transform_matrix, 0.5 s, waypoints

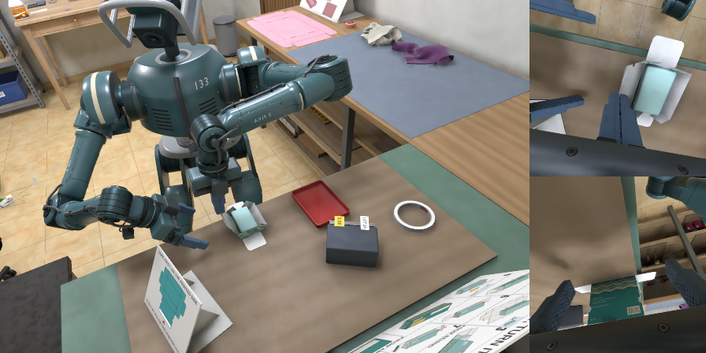R 412 -20 46, -15 65 -74, -98 -22 0, 110. L 416 48 99, 2 -8 -100, -22 97 -8, 0. Base. Camera 1005 97 693, -74 9 -66, 20 98 -9
right matrix: 0.163 -0.975 -0.149 0.412 -0.727 -0.221 0.650 -0.020 -0.667 0.002 -0.745 0.046; gripper: 0.110
left matrix: -0.976 -0.217 0.023 0.416 -0.218 0.973 -0.080 0.048 -0.005 -0.083 -0.997 0.099; gripper: 0.000
base: 0.000 0.000 0.000

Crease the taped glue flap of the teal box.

right matrix: 0.163 -0.975 -0.149 0.412 -0.727 -0.221 0.650 -0.020 -0.667 0.003 -0.745 0.045
left matrix: -0.976 -0.213 0.051 0.414 -0.219 0.953 -0.208 0.051 -0.005 -0.215 -0.977 0.095
